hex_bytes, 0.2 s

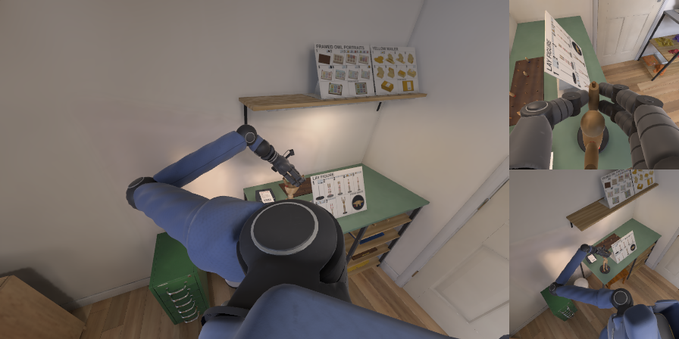R 228 497 701, 75 66 5, 3 4 -100, 11, tips 0 -18 176, 15 14 178, -15 17 178. Base. Head -72 32. Camera 857, 0 53 85, 100 0 0

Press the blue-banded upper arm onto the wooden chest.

7DA80582280B7F17F7FFF800800800800800800800800800800800800800800
